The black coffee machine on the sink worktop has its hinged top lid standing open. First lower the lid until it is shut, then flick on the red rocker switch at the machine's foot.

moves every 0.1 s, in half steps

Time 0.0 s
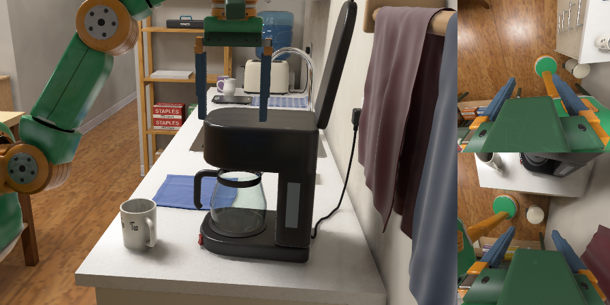C519 R502546412501600500600499490080e459513407 L348547472500600500600500491080e332513431

R497500497 L497500497
R500498500502502499500
R503496503506502495500
R510494509511506491500
R518492518519510487500
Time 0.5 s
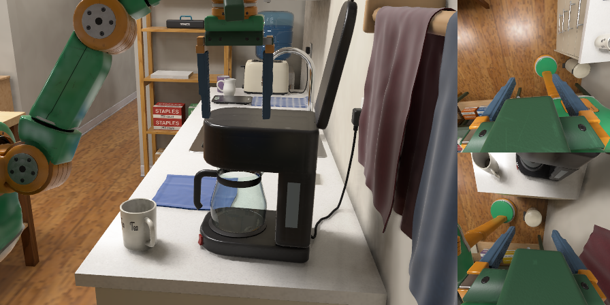C519 R504546414505600506599496487080e458513407 L348547472500600499600500491080e332513431

R526488524523512484500e492496498
R532486526528514481500e491496502
R535484529531514480500e489496503
R537482530533516480500e488494505
R539480530533516480500e490496507
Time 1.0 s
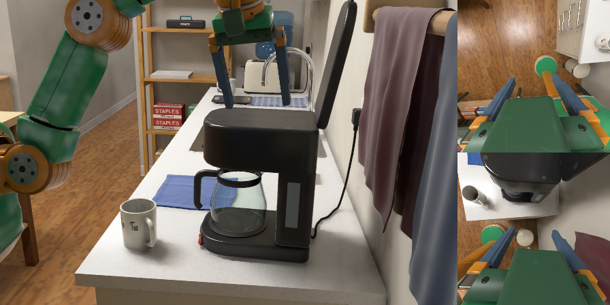C519 R513542422523593529595486472080e456512407 L348547472500600499600500491080e332513431

R539478530535514481500e491496510
R537476530534514483500e493500510
R537476530534514485500e496502513
R537478530536512485500e500504515
R539478530537512486500e502506515
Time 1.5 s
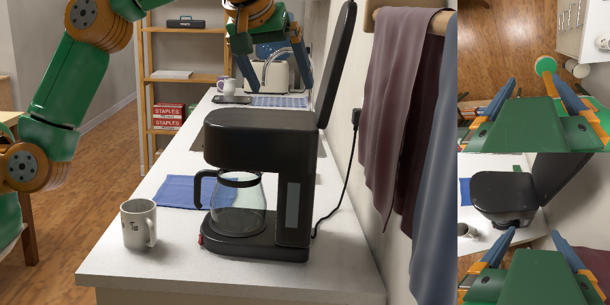C519 R524536431539576552588485456080e455512409 L348547472500600499600500491080e332513431

R539476530537512486500e506508516
R537476530537510488500e508508515
R537476532538508490500e511508512
R537478532538508490500e514508510
R537478532540506491500e513508506
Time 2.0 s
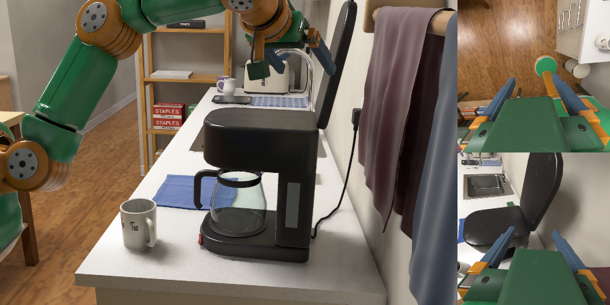C519 R534530440550550570583494445080e458514413 L348547472500600499600500491080e332513431

R536478533540506493500
R533482530537504494500
R527486529535502496500e517514507
R520490523528502498500e516514511
R513494514517502499500
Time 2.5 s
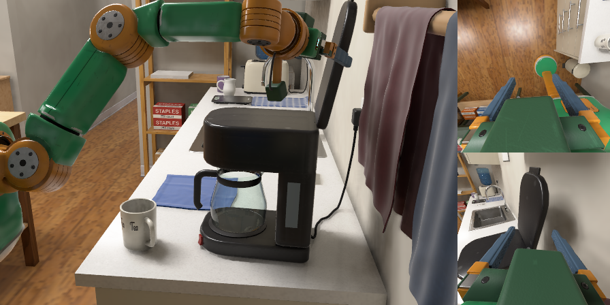C519 R543527447553527580582507443080e462517413 L348547472500600499600500491080e332513431

R505496506509500498500
hold
R496498499
hold
hold
hold
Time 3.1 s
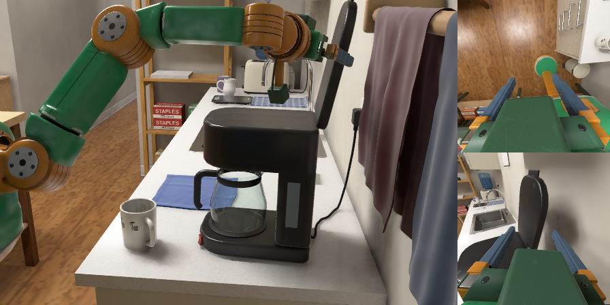C519 R543526448553524581582508443080e462517414 L348547472500600499600500491080e332513431

hold
R495498496
hold
R495498496
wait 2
R501500502
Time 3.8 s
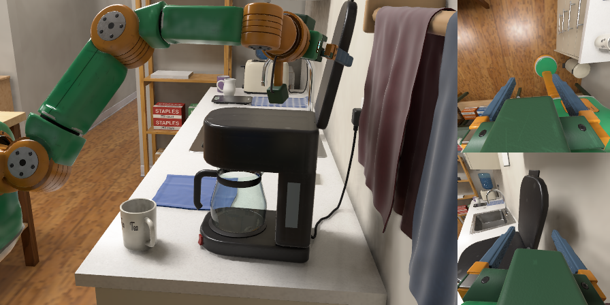C519 R543526448553524581582508443080e462517414 L348547472500600499600500491080e332513431

R505502510
R513504519
R517504526
R519502528502502501500
R515500527
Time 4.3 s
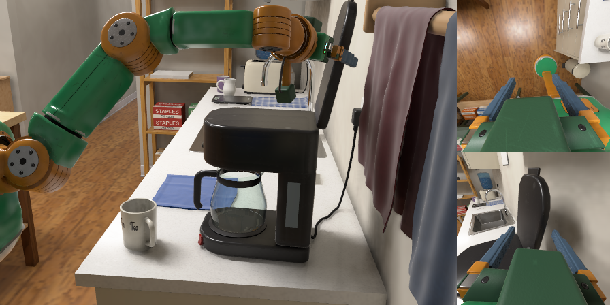C519 R547527454553525581582509443080e465520415 L348547472500600499600500491080e332513431

R505498526
R493496523499500498500
R477496514495498490500
R462496508489496482500
R450494506482494476500
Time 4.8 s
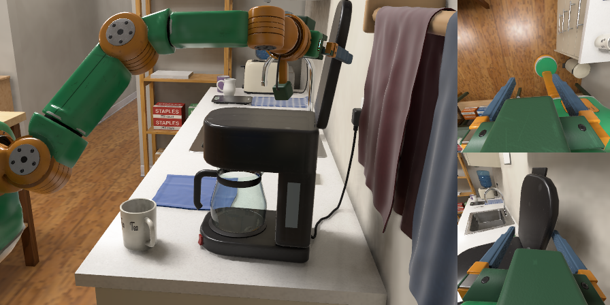C519 R544527459555524580583501444080e462519419 L348547472500600499600500491080e331513431

R443494504477492472492
R441494502475492470500
R444494500476494468476
R448494499474496469500
R449496497474498469486
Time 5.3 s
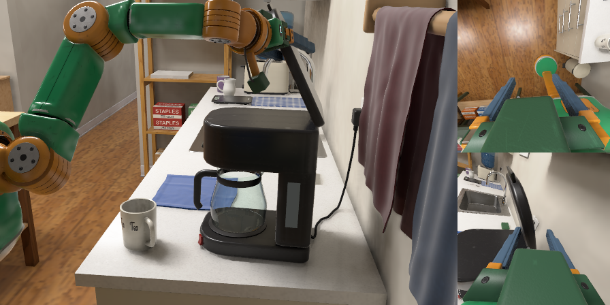C519 R531526460558525577581467451055e447516426 L348547472500600499600500491080e332513431

R447498497473498471500
R442498498473500471500
R432496503471502471500
R429494508472502473500
R452494509484502485500e461538534
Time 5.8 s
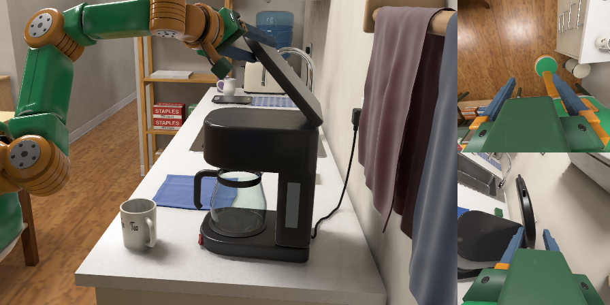C519 R515525461566527570567437461041e428520434 L348547472500600499600500491080e332513431

R480496503493500496497e508544542
Re537546544
Re544548540
Re547550532
Re548552527
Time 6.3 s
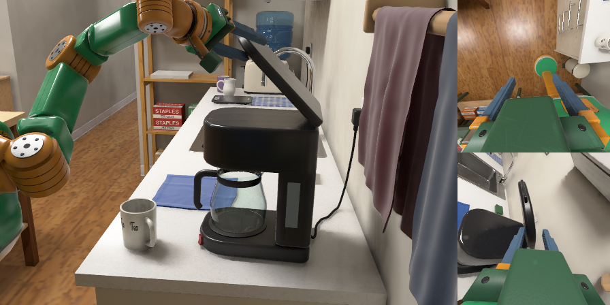C519 R513525462567528569566435463038e435532444 L348547472500600500600500491080e331513431

R477502506494500492500e517554526
R448506520482504482500e469558528
R431514536475506478500
R433522545473506478500e439576522
R445534546475506480500e464590517
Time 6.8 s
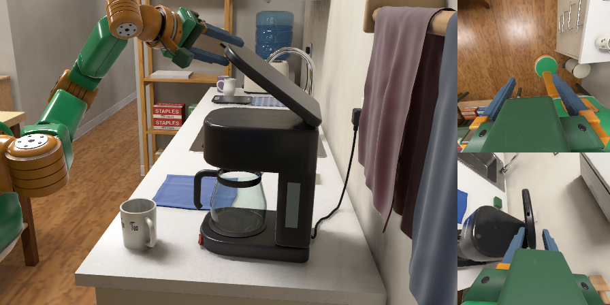C519 R501528468574528561554421471038e428548450 L347547472500600499600500491080e332513431

R457546548476508483500e480598511
R466558544475508484500e491602502 L503500497
R474564540473508486500e506596493
R476562531473510486500e514584487
R473560519472510488500e511572484
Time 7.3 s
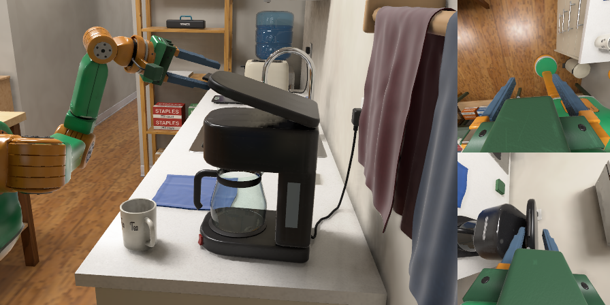C519 R492542480583529547539409487038e427573450 L348547472500600499600500491080e331513431

R472554509476510491500e501554484
R476544505479508492500
R482536503481508494500
R490532499485508495500
R496528499488506497500
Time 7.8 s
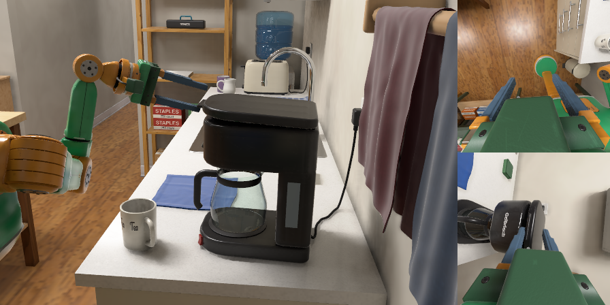C519 R487553482589530534532405501038e425584446 L347547472500600499600500491080e331513431

R498524499
R501516498496500501500
R501510496
R499506496
R499502498
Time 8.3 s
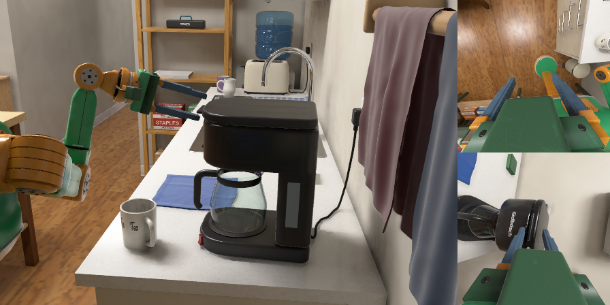C519 R487557482590531532531405504038e425586445 L347547472500600499600500491080e331513431

hold
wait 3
R501500496
R504500495
hold
hold
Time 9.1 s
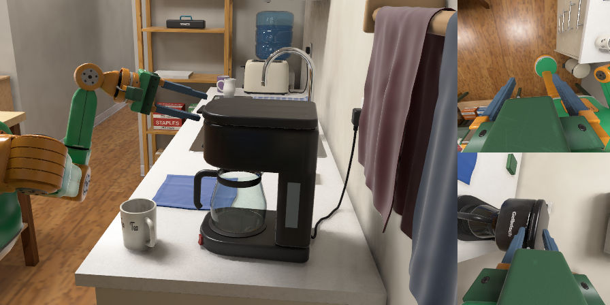C519 R487557482590531532531405504038e425586445 L347547472500600499600500491080e331513431

hold
R490500497
R480502498
R459516498498498501500e496514493
R445536496494494505491e492526483
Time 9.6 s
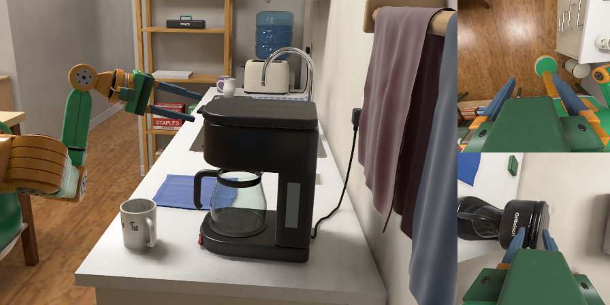C519 R482559482589531532531405505038e424588444 L348547472500600499600500491080e332513431

R453568484491490510500e484542468
R469596472489486516474e481556453
R485610464487484521500e498560449
R495614461484482527488e513554450
R501608463483482530500e511540455
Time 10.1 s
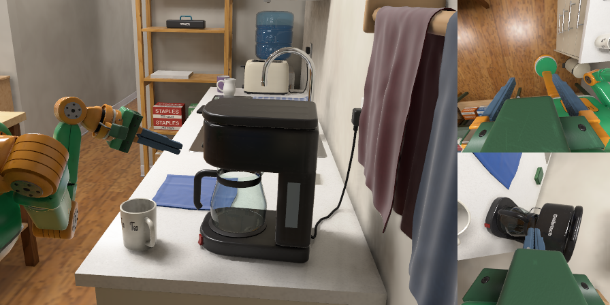C519 R475582476579546540542411518000e422602432 L347547472500600499600499491080e332513431

R502604465482482532500e513530462
R503596470482484534500e514522473
R502588473482484534500e512514481
R500580477484484535500e509506490
R502574480486484533500
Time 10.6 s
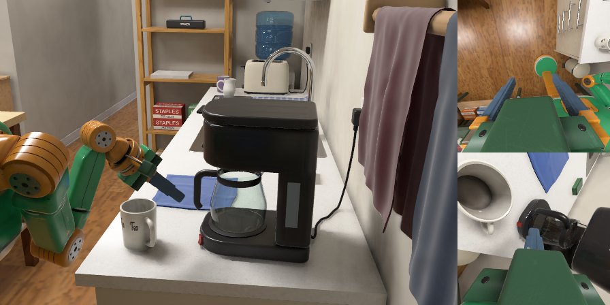C519 R476607469555572542561431539000e425608424 L347547472500600499600499491080e332513431

R503570482486484533500e504496509
R502566486484486533500e500488523
R501564490484486533500e504484528
R502554494485486529500e511484526
R501540496489490522500e513486520
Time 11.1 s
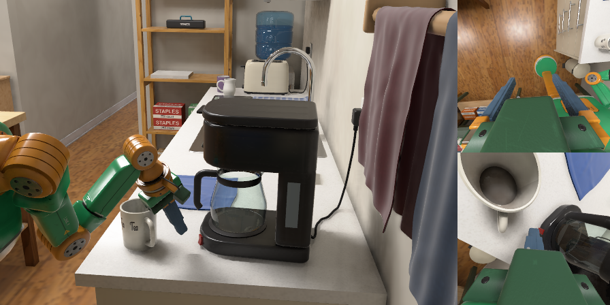C519 R476625467524590537571457556000e427605429 L348547472500600499600500491080e332513431

R499522498494494513500e506490514
R499508496
hold
hold
hold
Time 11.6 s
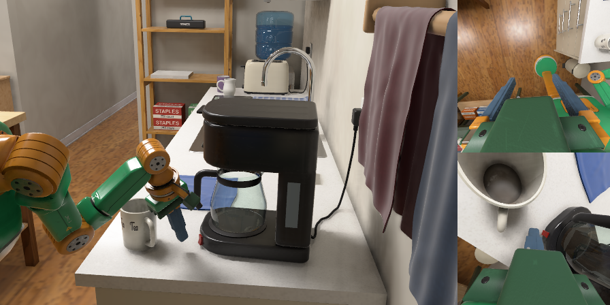C519 R476628467518592536571463559000e428604430 L348547472500600499600500491080e332513431

hold
hold
R500502500
hold
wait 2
R503512503e494496505
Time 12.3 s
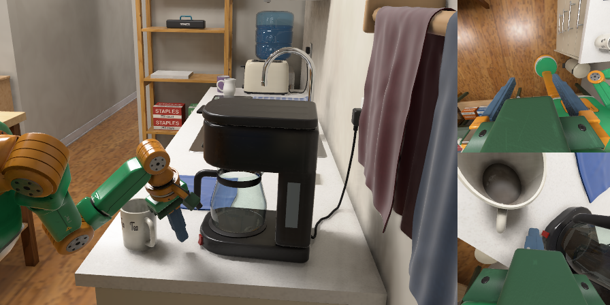C519 R476628467518592535571463559000e428604430 L348547472500600499600500491080e332513431

R510524507e489492509
R521526513e498488514
R531522515e509486517
R528514512e511486518
R519504506e506488514
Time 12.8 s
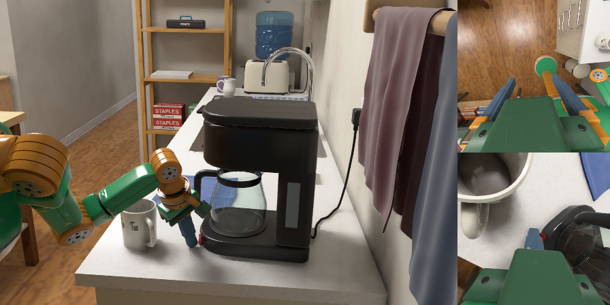C519 R482634470517592535571464560000e428601434 L348547472500600499600500491080e332513431

R510498503
hold
hold
hold
R501498498
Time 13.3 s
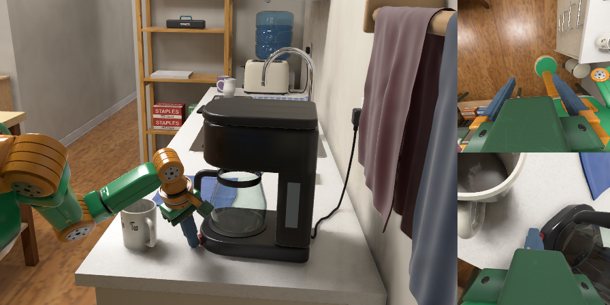C519 R482634471518592535571464560000e429600435 L347547472500600499600500491080e332513431

R494496492
R487488480497500495500
R481480465493500490510
R484472454487500481509e482518476
R494466450481500473523e497526466
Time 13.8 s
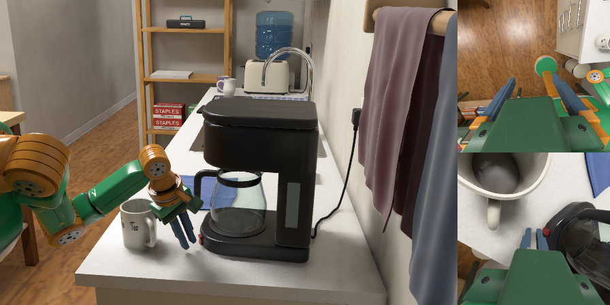C519 R480630465525592531569461561008e424602431 L348547472500600499600500491080e332513431

R504462449475500470500e508526467
R513460450476500468533e510520474
R517460449475500470500
R517460451475500470521
R517462455477500472500
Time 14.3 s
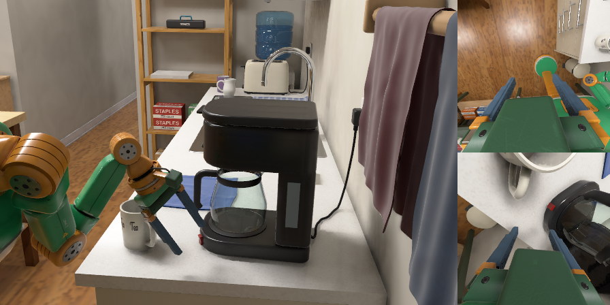C519 R482620452550585512557456570074e425607425 L348547472500600499600500491080e332513431

R516466461480500475506e501504490
R512474472487500481500
R508484481491500489500
R503494490495500494500
R502498494
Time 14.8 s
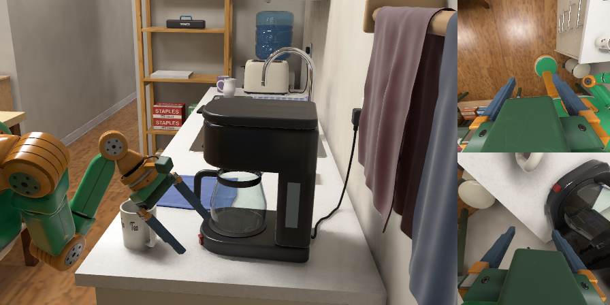C519 R485614446562578503551457575080e426608423 L347547472500600499600500491080e332513431

hold
hold
hold
hold
hold
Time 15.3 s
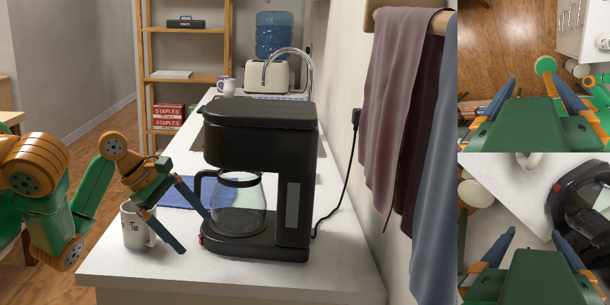C519 R485614446562578503550457575080e426608423 L348547472500600499600500491080e332513431

hold
hold
hold
hold
hold
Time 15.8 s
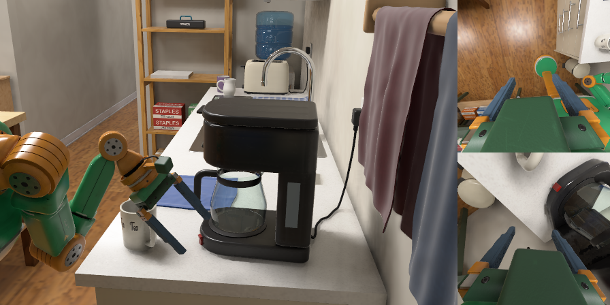C519 R485614446562578503550457575080e426608423 L347547472500600499600500491080e332513431

done
